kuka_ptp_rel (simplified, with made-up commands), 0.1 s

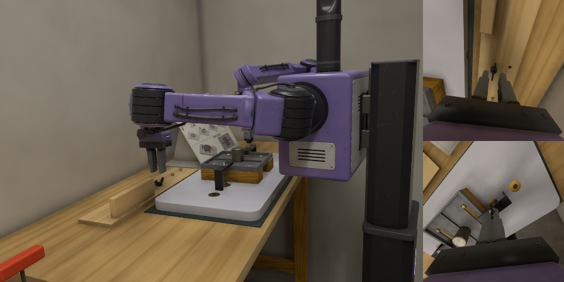R joints 115 56 78 130 -39 -106 -53, 371 -159 132, 0 1 -100, -36 -93 -1, 3. L joints 98 33 80 86 -50 -103 1, 554 136 67, -1 0 -100, 99 12 -1, 23. Torso joints 706. Base. Camera -186 945 363, 54 -82 -20, -84 -54 -6

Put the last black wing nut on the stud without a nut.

R: PTP_REL {A1 -0.02, A2 -0.01, A3 0.00, A4 -0.05, A5 -0.01, A6 0.00, A7 -0.03}
R: GRIP(0.0)
L: PTP_REL {A1 -0.03, A2 -0.03, A3 -0.07, A4 -0.05, A5 -0.05, A6 0.10, A7 -0.07}
